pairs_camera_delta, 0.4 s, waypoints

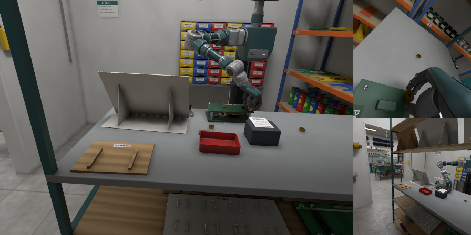R 386 -51 1092, -3 92 38, 94 15 -29, 22, tips 16 28 124, 24 66 127, 6 64 126, -10 43 57, -22 41 52. Base. Camera 455, 2 -92 -39

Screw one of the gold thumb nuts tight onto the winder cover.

position x=+0 y=+2 z=+1 rotation rx=+1.2 ry=-42.8 rz=-17.6 grip=+11 thumb thumb_x=+0 thumb_y=-6 thumb_z=+0 index index_x=-1 index_y=+6 index_z=-1 middle middle_x=+0 middle_y=+8 middle_z=+0 ring ring_x=+0 ring_y=-1 ring_z=+1 little little_x=+0 little_y=+1 little_z=+0 | base forward=+0 left=+0 turn_left=+0.0
